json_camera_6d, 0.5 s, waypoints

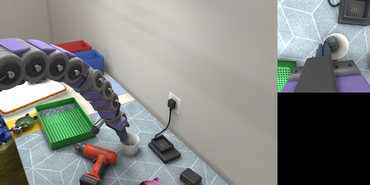R -63 189 1139, 29 72 63, 72 27 -64, 7. Base. Camera 797, 4 -86 -51
{"arm": {"position": [-0.063, 0.189, 1.139], "rotation": [0.635, -0.636, 0.438, 0.716, 0.273, -0.642], "gripper": 0.007}, "base": [0.000, 0.000, 0.000]}

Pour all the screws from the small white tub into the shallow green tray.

{"arm": {"position": [-0.096, 0.108, 1.114], "rotation": [0.642, -0.632, 0.434, 0.709, 0.276, -0.649], "gripper": 0.000}, "base": [0.000, 0.000, 0.000]}
